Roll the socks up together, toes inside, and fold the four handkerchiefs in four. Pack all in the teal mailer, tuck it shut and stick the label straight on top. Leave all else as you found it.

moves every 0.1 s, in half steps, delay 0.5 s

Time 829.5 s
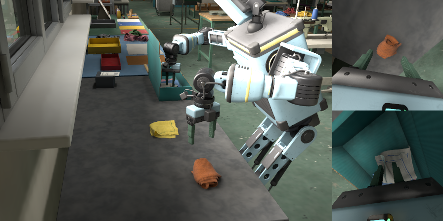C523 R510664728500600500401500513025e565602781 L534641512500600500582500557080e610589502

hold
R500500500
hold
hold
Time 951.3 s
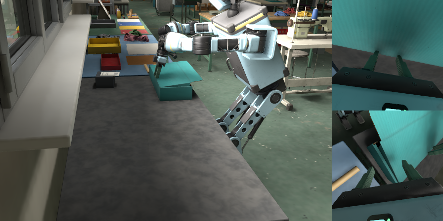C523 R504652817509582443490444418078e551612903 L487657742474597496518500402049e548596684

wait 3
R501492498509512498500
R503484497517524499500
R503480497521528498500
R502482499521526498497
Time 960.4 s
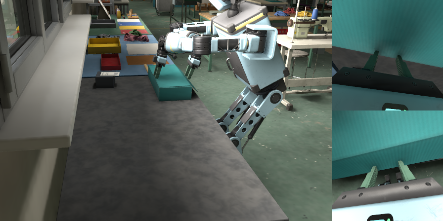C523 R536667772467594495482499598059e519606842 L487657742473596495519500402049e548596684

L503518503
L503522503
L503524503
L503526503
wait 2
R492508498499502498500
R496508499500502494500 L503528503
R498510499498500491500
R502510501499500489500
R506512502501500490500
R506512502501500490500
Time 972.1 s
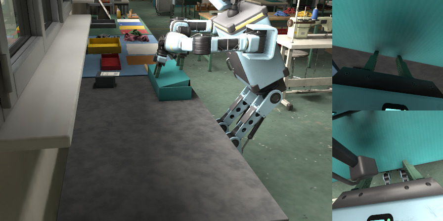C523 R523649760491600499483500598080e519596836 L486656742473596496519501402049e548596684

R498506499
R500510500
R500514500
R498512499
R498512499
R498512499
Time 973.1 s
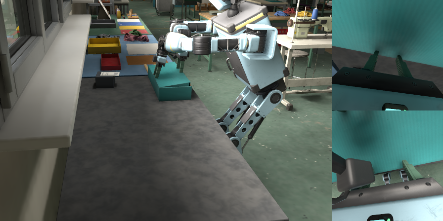C523 R523652760491600499483500598080e519599836 L487657742473596496519501402049e548596684

R500512500
R498512499
R498512499
R498512499
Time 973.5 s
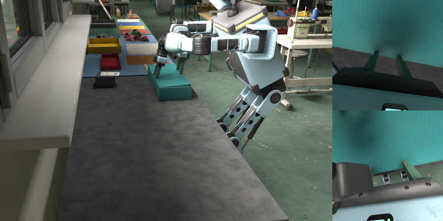C523 R523655760491600499483500598080e519601836 L487657742473596496519501402049e548596684

R500512500
R500512500 L504524499
R500512500 L504526499
R498512499
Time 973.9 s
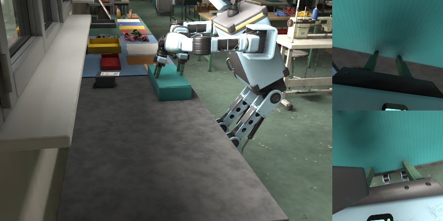C523 R523657760491600499483500598080e519602836 L487657742473596496519501402049e548596684

R498512499
hold
hold
R498506499 L504518499
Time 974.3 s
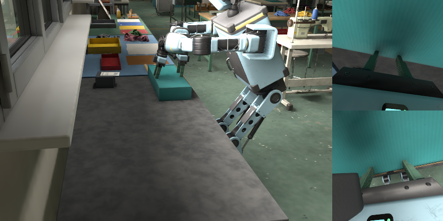C523 R524660760491600499483500598080e519603836 L487658742473596495518500402049e548597684

R498498499 L504510499
R498490499 L504502499500502494500
R498484499498498499500 L507492498
R500484500 L504484499
R499484502500498500495e499482502 L503480497
R492478506505492506500 L509478482
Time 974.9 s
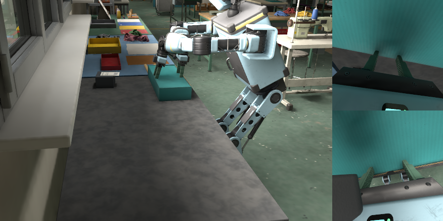C523 R524660760491600499483500598080e519603836 L487658742473596495518500402049e548597684

R485474510507482512494 L517474463
R483474510508478517500 L522470454
R480472511510478517495 L524472455
R480472513510478515500 L522472454
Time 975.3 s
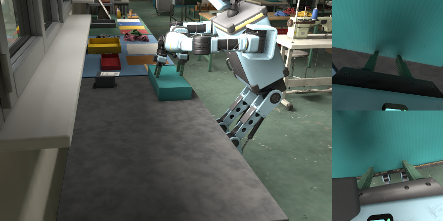C523 R523657760492600498482500598080e519602837 L487656742476597495518500402049e548596684

R480472513508478515495 L522472454e527480458
R480472513508480517500 L522472454e525478464
R480472511508480517500 L523474457
R474478511508478517500 L522478461
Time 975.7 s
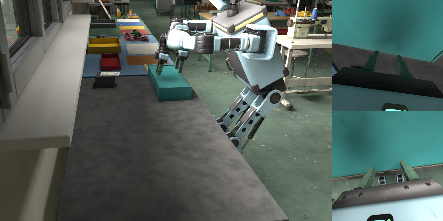C523 R520651762482598501469493595065e519595837 L491649734476597496518500402049e552592675

R469486512510478517496 L520486466501500498497
R465488513510478517500 L520488468
R465488513510476517500 L520488468498500499497
R467488513510476517500 L522490469
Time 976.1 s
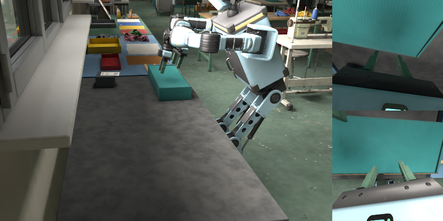C523 R516645764472596503457484589060e519591838 L496644726476597496517500402049e557589668

R468488511508478517497 L521490471
R466486511508478517500 L520488468
R466486511510478517500 L520488468501500498496
R468486511510476517500 L522488469
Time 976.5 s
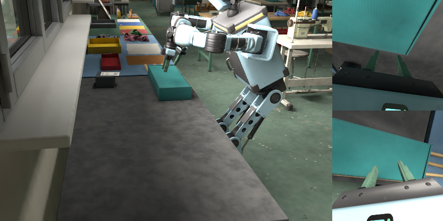C523 R509641767458591503445471578056e519586841 L501639717476597496517500402045e564587660

R468488511510476517497e504484522 L522488469
R468486511510478517500e505482524 L520488468
R466488511508478517497 L519490470
R454494507509476519500 L516494475
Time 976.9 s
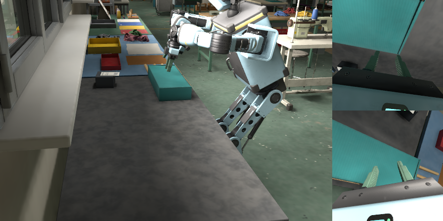C523 R501638770446584501436459565053e520583845 L505637710476597495517499402041e569587654

R440500507509474519500 L511496482500500500500
R434502506509474519500 L509498484
R435504508509474519496 L507498483
R436504506511474520500e504502522 L509498484
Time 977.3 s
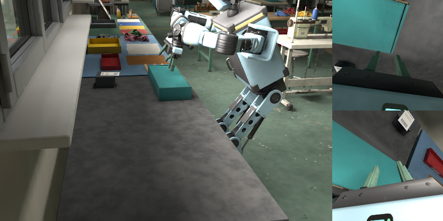C523 R494635772436577496432446550047e521580850 L510634704476597495517500402041e576586649

R436504506511474520497 L508496486e513494491
R436502504509474519500 L509496484e515492492
R442502506508476517500 L508498486
R463502504505486512500 L505500491
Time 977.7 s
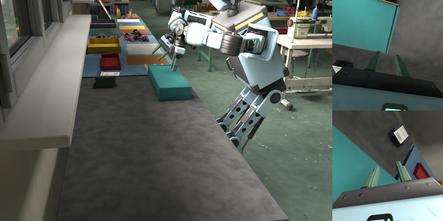C523 R483635773428569489432435535047e522581854 L512633700476597495517500402041e578587647

hold
hold
R502500501500500500500
R498502499500498500500
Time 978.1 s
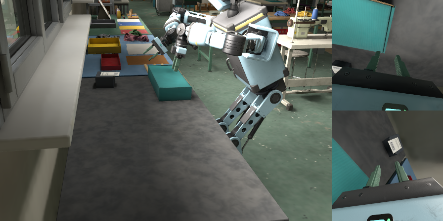C523 R468636775422558477438423515040e522583860 L514633696476597495517500402041e582586644

R481510501503492505500
R465518504505484512497
R458522507504480514500
R457522506504480514500
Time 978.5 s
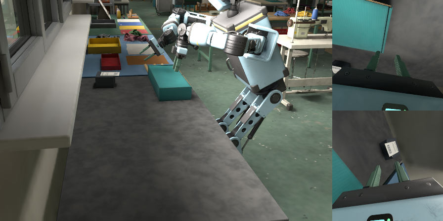C523 R464636775421556475441420511040e523584861 L515633695476597495517500402041e583586644

R457522506506480516500e501520511
R459522505506478516500
R459522505504478514500
R462522503504480514497
